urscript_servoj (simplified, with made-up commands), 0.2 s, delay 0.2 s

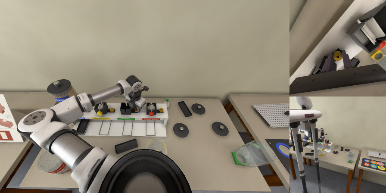R joints -69 88 97 121 95 84 -19, 653 56 151, 1 -1 -100, -55 -83 0, 27. Torso joints 667. Base. Head 1 49. Camera 249 1 736, 66 1 -75, 1 -100 0
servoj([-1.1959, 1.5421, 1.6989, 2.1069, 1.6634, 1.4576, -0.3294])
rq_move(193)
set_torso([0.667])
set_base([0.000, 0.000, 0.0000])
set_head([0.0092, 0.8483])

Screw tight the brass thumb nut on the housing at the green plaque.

servoj([-1.1936, 1.5864, 1.7161, 2.1168, 1.6424, 1.4291, 0.5997])
rq_move(215)
set_torso([0.664])
set_base([0.000, 0.000, 0.0002])
